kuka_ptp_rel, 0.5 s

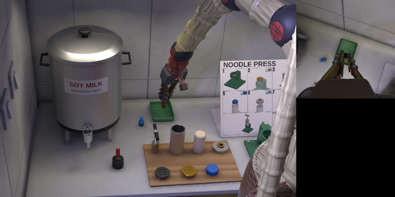R joints -7 53 24 70 0 14 1, 787 99 95, 32 4 -95, 13 -99 0, 10. Torso joints 411. Camera -655 765 1199, 76 -31 -57, -35 -93 4

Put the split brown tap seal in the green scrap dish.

PTP_REL {A1 -0.07, A2 4.24, A3 0.33, A4 -2.92, A5 -0.19, A6 -1.66, A7 0.26}
GRIP(0.3)
